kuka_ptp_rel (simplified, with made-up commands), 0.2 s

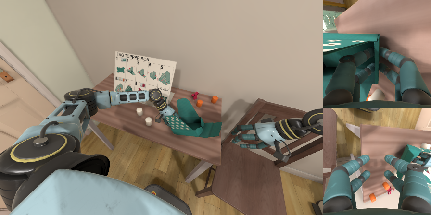R joints 97 62 -100 110 -68 65 121, 447 -155 149, -1 46 -89, -21 87 46, 27, tips 19 -22 131, 19 22 131, -19 22 131, -19 -22 131. L joints 61 53 -80 94 111 -56 -70, 468 121 29, -5 -66 -75, 6 75 -66, 0, tips 18 9 130, 19 -8 130, -19 -7 130, -19 9 130. Torso joints 669. Base. Head 27 48. Camera 124 36 568, 59 31 -74, 46 -89 0

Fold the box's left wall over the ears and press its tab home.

R: PTP_REL {A1 -2.23, A2 1.26, A3 1.01, A4 -0.11, A5 3.83, A6 -4.05, A7 0.99}
R: GRIP(27.6)
L: PTP_REL {A1 -2.66, A2 0.29, A3 1.94, A4 -1.53, A5 4.03, A6 0.10, A7 -4.63}
L: GRIP(0.0)
